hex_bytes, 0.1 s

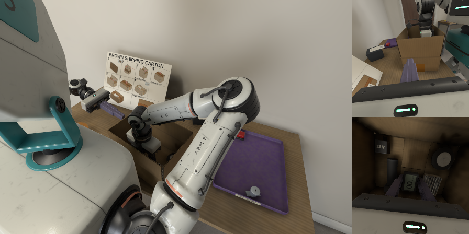R -106 616 390, 0 100 0, 81 0 -58, 51. L -235 507 559, 85 31 -42, -44 0 -90, 0. Base. Camera 642, 2 67 74, 100 -3 0

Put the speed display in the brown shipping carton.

8008008008008008007BD800800800800800800FF8800800800
